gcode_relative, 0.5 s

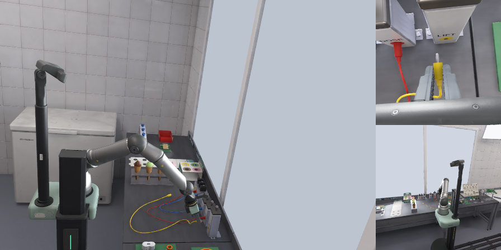R -118 -669 88, 0 -43 -90, -100 1 0, 12. Base. Camera -1538 -220 1188, 92 -20 -35, -16 -98 13

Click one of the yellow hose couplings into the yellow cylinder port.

G91 G1 X-15.9 Y-17.4 Z-29.3 A0.0 B0.0 C0.0 S0.4
